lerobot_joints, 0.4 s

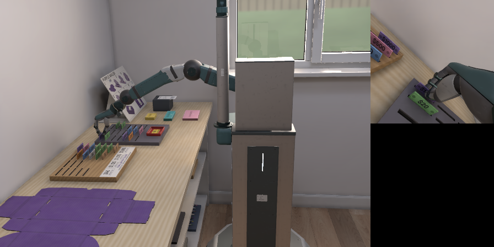R joints -89 62 55 16 0, 58 797 45, 1 17 -98, 1 98 17, 1, tips 15 38 125, 24 54 126, 7 54 126. Torso joints 532. Base. Camera -1766 89 698, 94 14 -31, 14 -99 -4
{"j1.pos": -89.1, "j2.pos": 62.2, "j3.pos": 55.3, "j4.pos": 15.6, "j5.pos": -0.3, "grip.pos": 1, "thumb_x.pos": 14.7, "thumb_y.pos": 38.4, "thumb_z.pos": 124.9, "index_x.pos": 23.8, "index_y.pos": 54.3, "index_z.pos": 125.6, "middle_x.pos": 7.1, "middle_y.pos": 53.7, "middle_z.pos": 126.3, "t1.pos": 532.5, "forward.pos": 0.0, "left.pos": 0.0, "turn_left.pos": 0.0}

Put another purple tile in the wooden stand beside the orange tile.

{"j1.pos": -89.0, "j2.pos": 61.7, "j3.pos": 55.2, "j4.pos": 16.2, "j5.pos": -0.3, "grip.pos": 0, "thumb_x.pos": 15.8, "thumb_y.pos": 46.9, "thumb_z.pos": 122.3, "index_x.pos": 22.9, "index_y.pos": 51.8, "index_z.pos": 124.7, "middle_x.pos": 6.1, "middle_y.pos": 49.0, "middle_z.pos": 124.0, "t1.pos": 532.5, "forward.pos": 0.0, "left.pos": 0.0, "turn_left.pos": 0.0}
